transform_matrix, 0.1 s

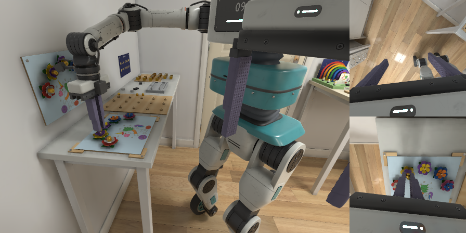R 528 -214 55, 0 0 -100, -73 -69 0, 13. L 386 275 217, 0 0 -100, 0 -100 0, 128. Base. Camera 586 353 352, -49 -75 -45, -84 54 2
right matrix: 0.688 -0.726 0.000 0.528 -0.726 -0.688 -0.002 -0.214 0.002 0.002 -1.000 0.055; gripper: 0.013
left matrix: 1.000 0.001 0.001 0.386 0.001 -1.000 0.000 0.275 0.001 0.000 -1.000 0.217; gripper: 0.128
base: 0.000 0.000 0.000

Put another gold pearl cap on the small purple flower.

right matrix: 0.688 -0.726 0.000 0.528 -0.726 -0.688 -0.002 -0.213 0.002 0.002 -1.000 0.052; gripper: 0.007
left matrix: 1.000 0.001 0.001 0.385 0.001 -1.000 0.000 0.275 0.001 0.000 -1.000 0.217
